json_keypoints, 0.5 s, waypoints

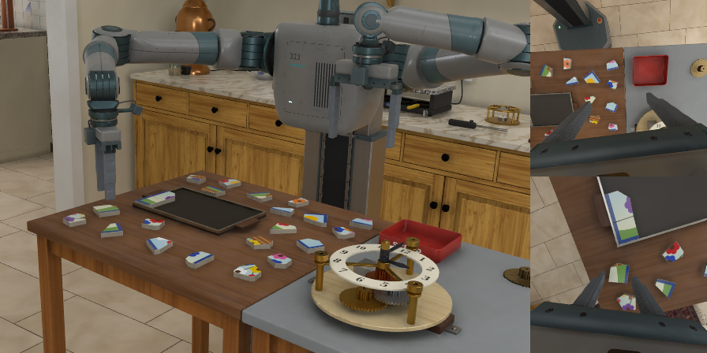R 685 -258 58, -1 0 -100, 51 86 -1, 63. L 465 308 243, 0 0 -100, 0 100 0, 128. Base. Camera 1873 923 607, -82 -50 -29, -53 85 4
{"right": {"points": [686.3, -257.6, 178.1, 664.0, -293.3, 58.4, 706.3, -222.2, 57.9]}, "left": {"points": [465.5, 308.4, 363.4, 465.4, 382.3, 243.3, 465.4, 234.3, 243.4]}, "base": [0.0, 0.0, 0.000]}

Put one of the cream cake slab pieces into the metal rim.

{"right": {"points": [685.5, -257.7, 165.8, 664.2, -293.5, 45.9, 706.6, -222.5, 45.6]}, "left": {"points": [465.2, 308.6, 363.4, 465.0, 382.5, 243.4, 465.0, 234.5, 243.4]}, "base": [-0.1, 0.0, 0.000]}
